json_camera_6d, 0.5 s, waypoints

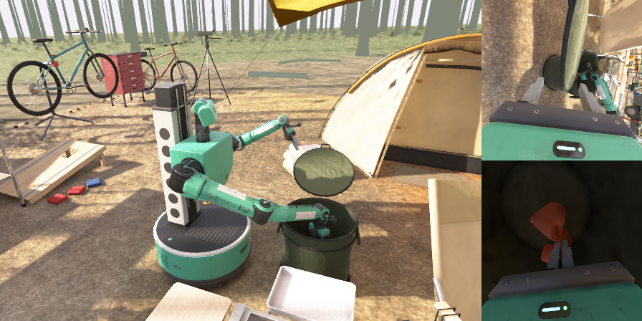R 423 466 1671, 2 94 33, 50 27 -82, 3. L 379 -94 2045, 40 86 -32, -11 -30 -95, 70. Camera 1341, -3 -91 -40
{"right": {"position": [0.423, 0.466, 1.671], "rotation": [0.864, -0.184, 0.469, 0.503, 0.272, -0.820], "gripper": 0.003}, "left": {"position": [0.379, -0.094, 2.045], "rotation": [0.911, -0.412, 0.020, -0.114, -0.298, -0.948], "gripper": 0.070}}

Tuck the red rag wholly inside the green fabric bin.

{"right": {"position": [0.421, 0.500, 1.691], "rotation": [0.840, -0.203, 0.504, 0.542, 0.260, -0.799], "gripper": 0.049}, "left": {"position": [0.414, -0.083, 2.062], "rotation": [0.918, -0.396, 0.033, -0.081, -0.268, -0.960], "gripper": 0.070}}
